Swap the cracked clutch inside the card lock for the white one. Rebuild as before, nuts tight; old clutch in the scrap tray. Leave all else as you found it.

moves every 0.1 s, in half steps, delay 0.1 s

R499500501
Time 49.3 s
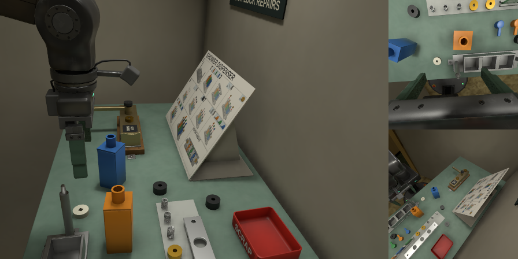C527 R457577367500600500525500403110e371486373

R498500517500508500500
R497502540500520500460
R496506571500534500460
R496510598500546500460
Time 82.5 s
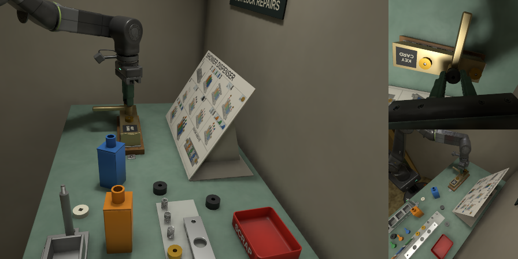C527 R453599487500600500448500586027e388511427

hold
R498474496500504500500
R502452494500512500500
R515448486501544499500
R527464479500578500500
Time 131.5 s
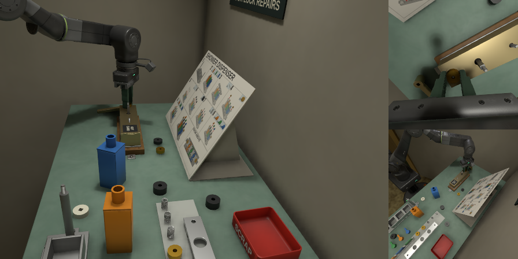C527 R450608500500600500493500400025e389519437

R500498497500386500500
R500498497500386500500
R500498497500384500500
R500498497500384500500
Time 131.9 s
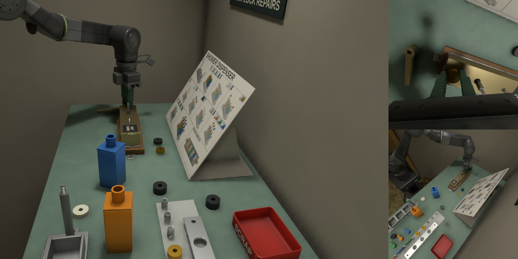C527 R450608500500600500577500436025e389519437

R500498497500384500500
R500498497500384500500
R500498497500384500500
R500498497500384500500
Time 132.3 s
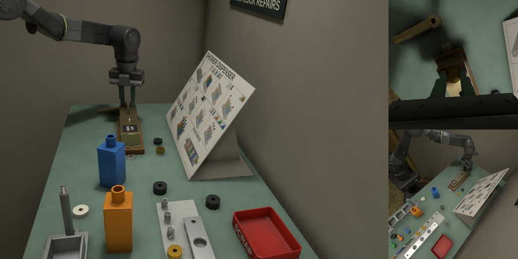C527 R450608500500600500600500505025e389519437

R500498497499384501500
R500498497499384501500
R500498497500386500500
R500498497500386500500
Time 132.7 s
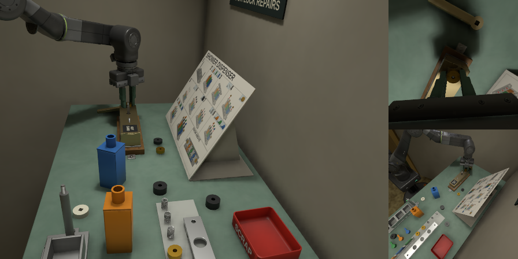C527 R450608500500600500562500579025e389519437

R500498497500384500500
R500498497500384500500
R500498497500388500500
R500498497500402500500
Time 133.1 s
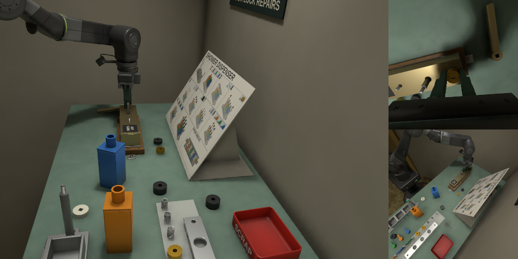C527 R450608500500600500472500596025e389519437

R500498497500422500512
R500498497500456500500
hold
hold
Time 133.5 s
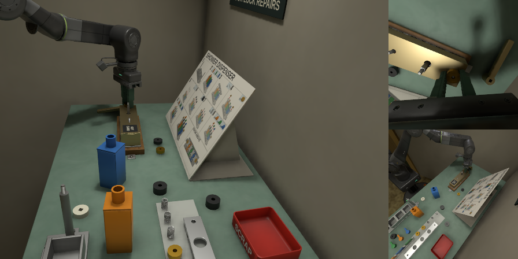C527 R450608500500600500433500574028e389519437

R497498497500500500500
hold
hold
hold
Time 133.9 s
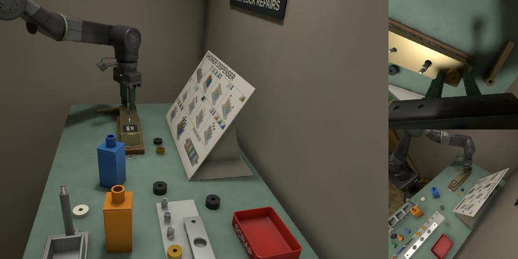C527 R450608500500600500432500573037e389519436

R499496499500532500500
R499496499500566500500
R499498499500594500500
R497500497500610500500
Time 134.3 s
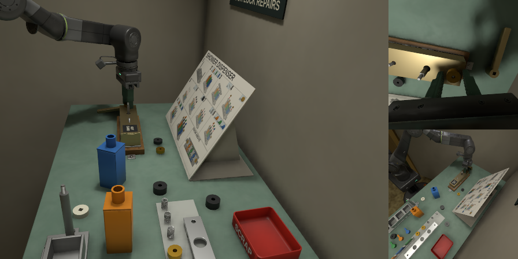C527 R450608500500600500468500595037e389519437

R497498497500620500500
R500498497500622500500
R500498497500622500500
R500498497500622500500
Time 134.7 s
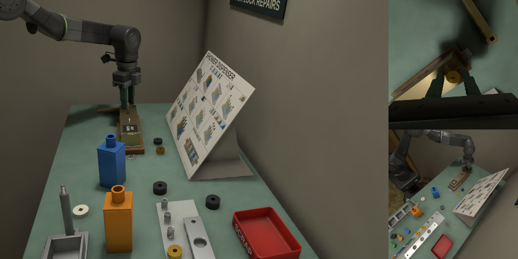C527 R450608500500600500543500590037e389519437

R497496497500622500500
R499498499500622500500
R499498499500622500500
R499498499500622500500
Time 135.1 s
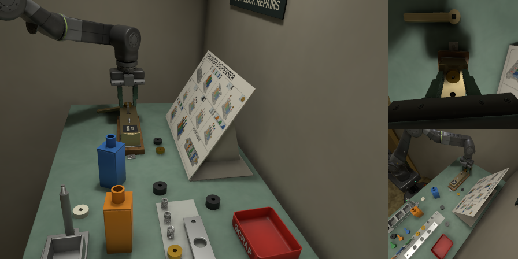C527 R450608500500600500599500512037e389519437

R498498496500622500500
R498498496500622500500
R500498497500624500500
R499498499500624500500
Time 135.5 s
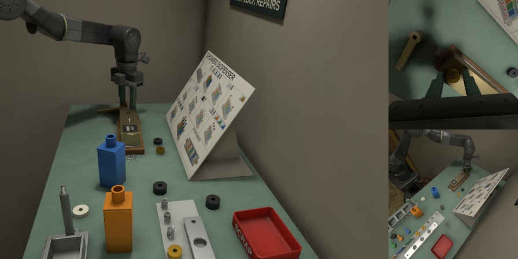C527 R450608500500600500579500438037e389519436

R499498499500622500500
R499498499500622500500
R499498499500622500500
R497498497500622500500
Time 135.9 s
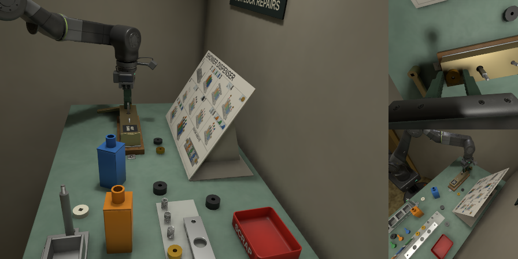C527 R450608500500600500500500400037e389519437

R498498496500622500500
R500498497500622500500
R500498497500622500500
R499498499500620500500
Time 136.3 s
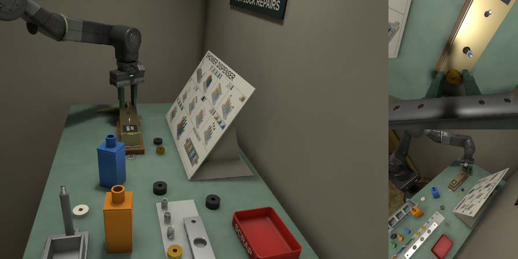C527 R450608500500600500422500438037e389519437

R499496499500604500500
R499498499499580499463
R498498496499546499500
R497498497501516499500
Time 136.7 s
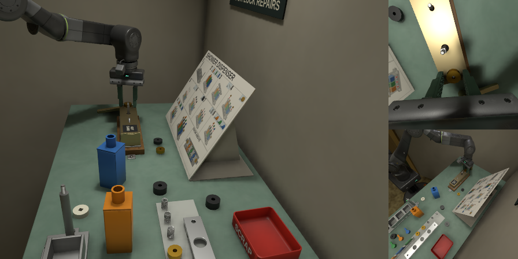C527 R450608500500600499400500501037e389519437

hold
R499498499500500500500
hold
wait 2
R500498497500468500500
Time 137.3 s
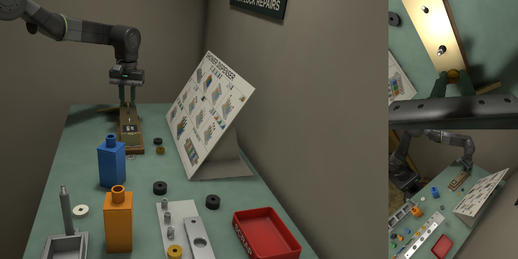C527 R450608500500600500400500504025e389519437

R500498497500434500500
R499498499500406500500
R499498499500390500500
R499498499500380500500
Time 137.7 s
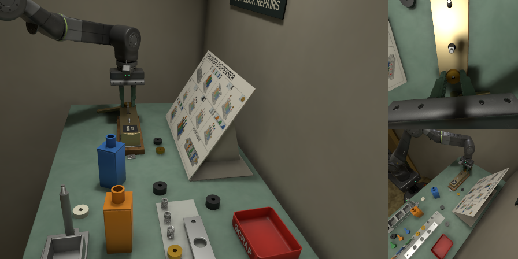C527 R450608500500600500407500463025e389519437

R499498499501378501500
R499498499501378501500
R499498499500378500500
R499498499500378500500
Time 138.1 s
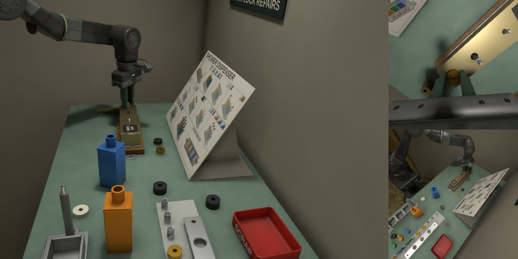C527 R450608500500600500480500402025e389519437

R499498499500378500500
R500498497499376501500
R498498496499376501500
R498498496500378500500
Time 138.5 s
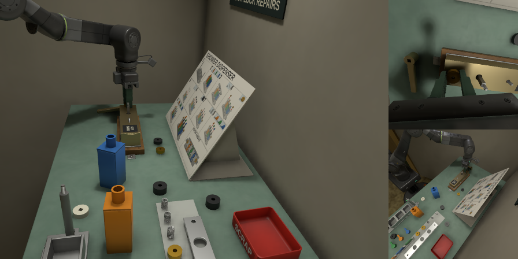C527 R450608500500600500556500417025e389519437

R498498496500378500500
R498498496500378500500
R500498497500378500500
R500498497500378500500
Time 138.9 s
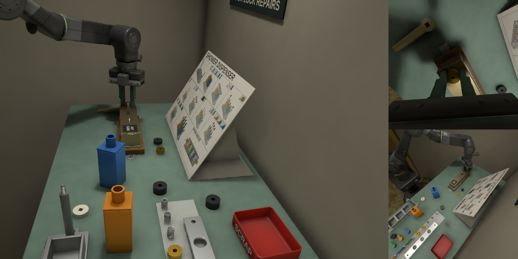C527 R450608500500600500600500492025e389519437

R500498497499378501500
R500498497499378501500
R500498497500378500500
R500498497500376500500
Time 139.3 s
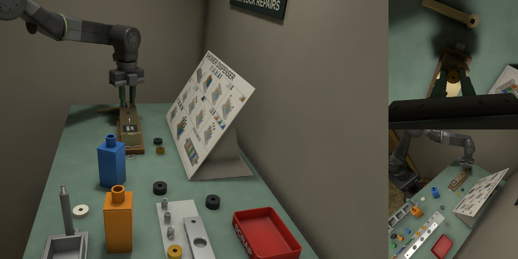C527 R450608500500600500569500573025e389519437

R500498497500376500500
R500498497500378500500
R500498497500382500500
R500498497500396500500
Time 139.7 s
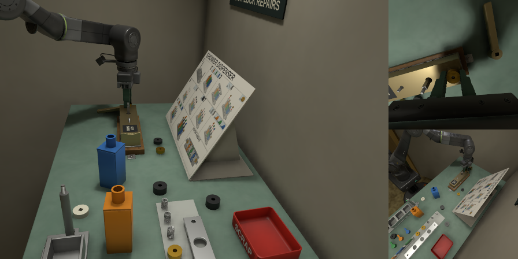C527 R450608500500600500486500599025e389519437

R500498497499418501512
R500498497499454501500
R500498497500484500500
hold
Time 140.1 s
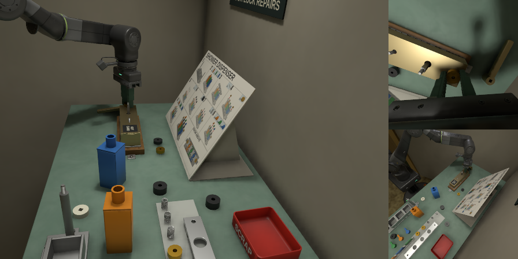C527 R450608500500600500433500574033e389519437

hold
hold
hold
R499498499500530500500
R499498499500564500500
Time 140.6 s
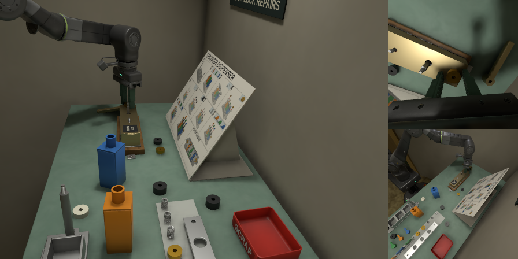C527 R450608500500600500434500575037e389519437

R499498499500594500500
R497498497500612500500
R497498497500620500500
R500496497500622500500
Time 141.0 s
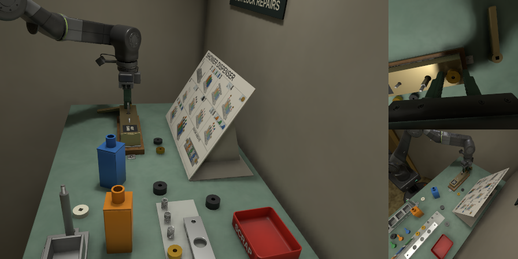C527 R450608500500600500499500600037e389519437

R500496497499622499500
R500498497499622499500
R499498499500622500500
R499498499500622500500
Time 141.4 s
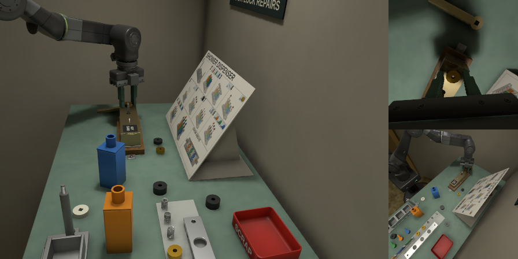C527 R450607500500600500578500563037e389519437

R499498499500624500500
R497498497500624500500
R498498496500622500500
R500498497499622499500
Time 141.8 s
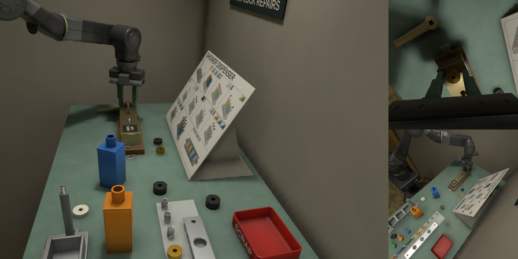C527 R450607500500600500597500478037e389519437

R499498499499622499500
R499498499500622500500
R497498497501622499500
R500498497500622500500
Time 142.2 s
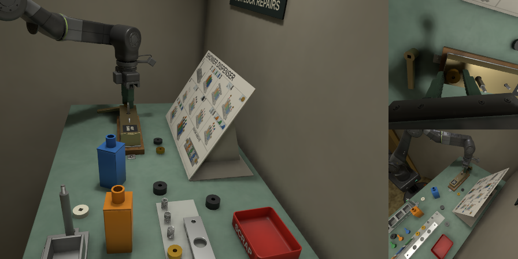C527 R450608500500600500533500406037e389519437

R499498499500622500500
R500498497500622500500
R497498497500622500500
R497498497500622500500
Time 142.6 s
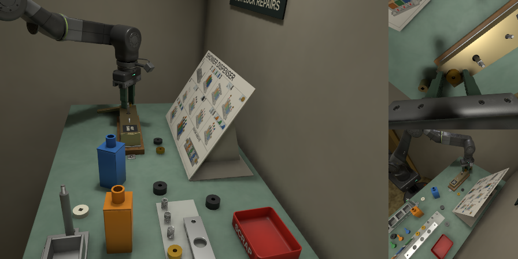C527 R450608500500600500447500415037e389519437

R499498499499622499500
R500498497500620497500
R500498497501604499500
R499496499500580500463
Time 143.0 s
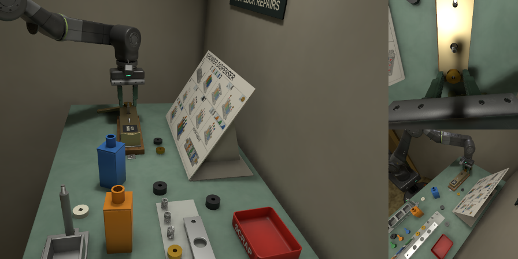C527 R450608500500600500403500476037e389519437

R499498499500546500500
hold
hold
R498496496500500500500
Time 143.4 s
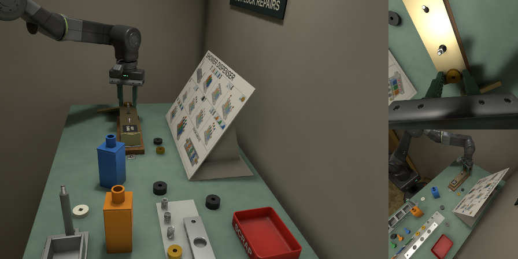C527 R450608500500600500400500504027e389519437

hold
hold
hold
R500496497500470500500
R500496497500436500500
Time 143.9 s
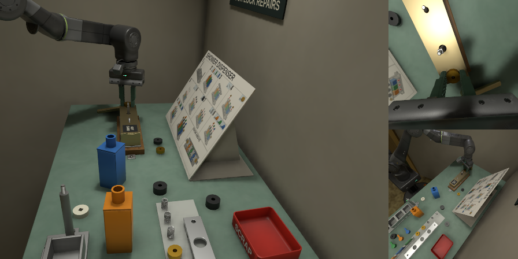C527 R450608500500600500400500502025e389519437

R500496497500406500500
R500496497500388500500
R500496497500378500500
R500496497501376501500
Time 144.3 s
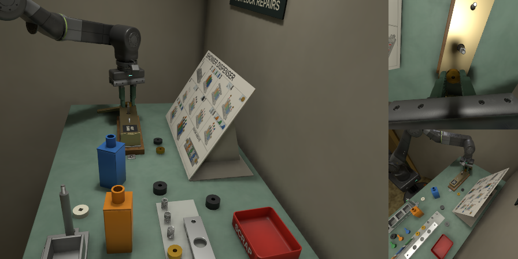C527 R450608500500600500423500436025e389519437

R500496497501376501500
R500496497500378500500
R500496497500378500500
R500496497500378500500
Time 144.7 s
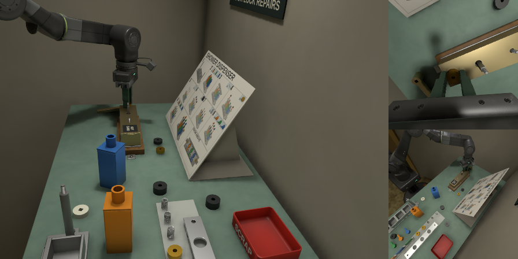C527 R450608500500600500502500400025e389519437

R500496497500378500500
R500496497500376500500
R500496497500376500500
R499496499500378500500
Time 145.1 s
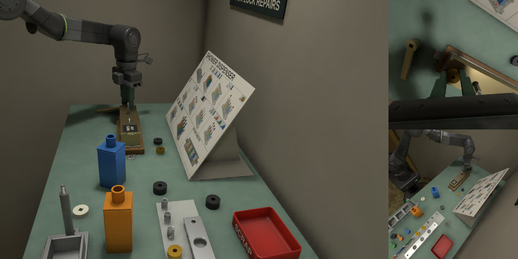C527 R450607500500600500580500440025e389519437

R499496499501378501500
R499496499500378503500
R500496497499378501500
R500496497500378500500
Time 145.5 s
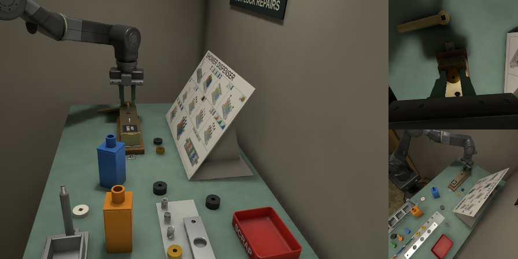C527 R450607500500600500597500525025e389519437

R499496499500378500500
R499496499500378500500
R499496499500376500500
R499496499500376500500
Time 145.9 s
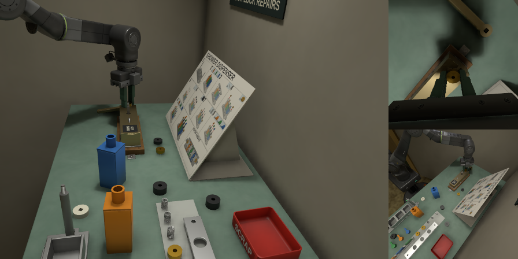C527 R450607500500600500541500591025e389519437

R499496499500378500500
R499496499500382500500
R500496497500396500500
R500496497500418500512
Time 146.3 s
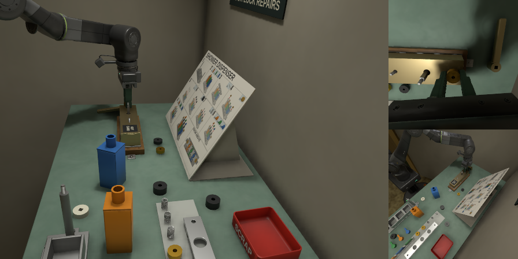C527 R450607500500600500449500586025e389519436

R500496497500454500500
R499496499500484500500
hold
R497500497
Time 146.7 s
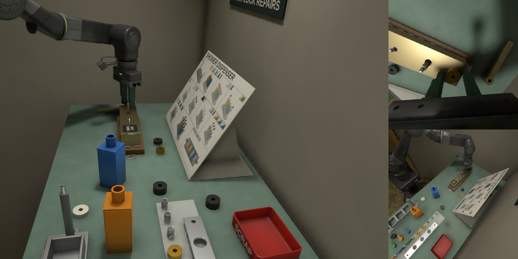C527 R450607500500600500432500573037e389519436

hold
hold
hold
R500498497500528500500
R500498497500560500500
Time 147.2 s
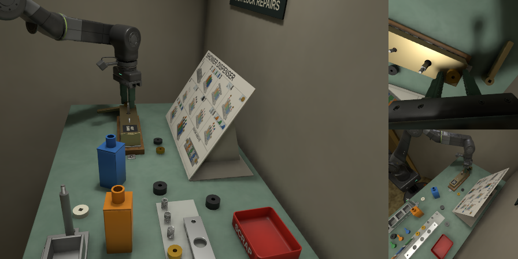C527 R450607500500600500432500574037e389519437

R498498496500588500500
R497498497500604500500
R499498499500612500500
R499498499500614500500
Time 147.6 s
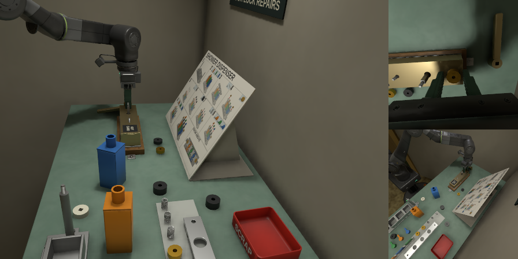C527 R450607500500600500484500599037e389519436

R500498497500614500500
R500496497500614500500
R499498499500614500500
R497498497500614500500
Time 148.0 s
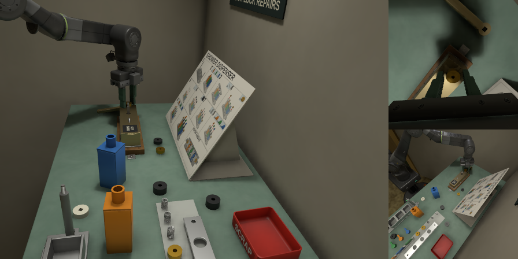C527 R450607500500600500563500578037e389519437

R497498497500614500500
R500496497499614499500
R500498497499614499500
R499498499500614500500
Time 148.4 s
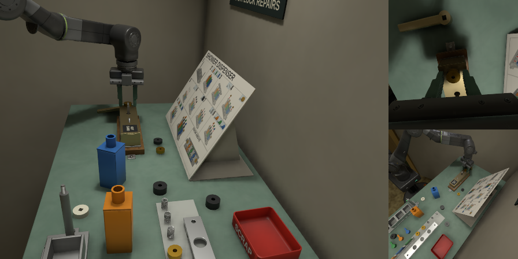C527 R450607500500600500600500495037e389519437

R497498497500614500500
R499498499500614500500
R499498499500614500500
R499498499501614499500
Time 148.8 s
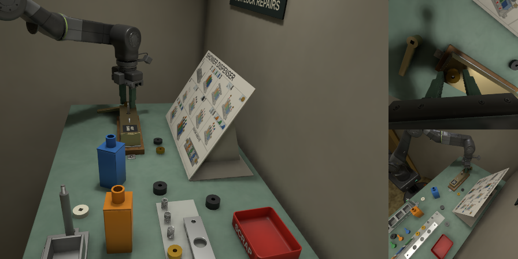C527 R450607500500600500571500429037e389519437

R498498496501614499500
R498498496500614500500
R500498497500614500500
R499498499500610500500
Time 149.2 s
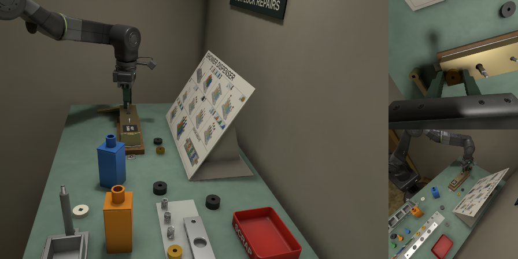C527 R450607500500600500495500400037e389519436

R499498499500596500500
R499498499500576500463
R500498497500544500500
hold
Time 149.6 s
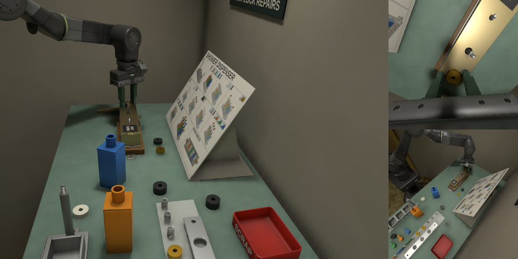C527 R450607500500600500428500430037e389519437

hold
hold
hold
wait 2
R499498499501472499500
